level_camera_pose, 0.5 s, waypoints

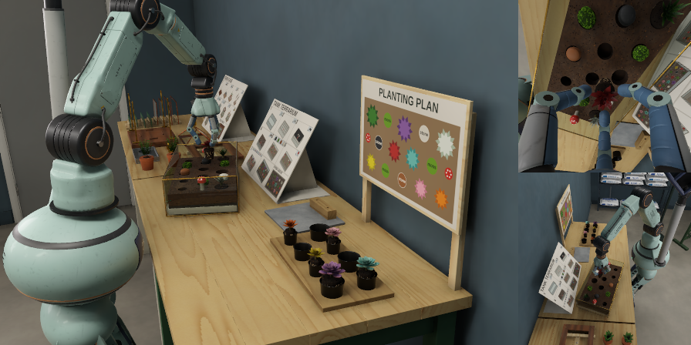R -191 437 1676, 0 100 -1, 100 0 1, 46, tips 0 -30 146, 27 15 146, -27 16 146. Base. Camera 626, -1 32 95, 100 4 0
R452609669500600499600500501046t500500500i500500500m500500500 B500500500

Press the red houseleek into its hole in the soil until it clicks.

R446619682500600500600500499031t500513495i483491492m517490493
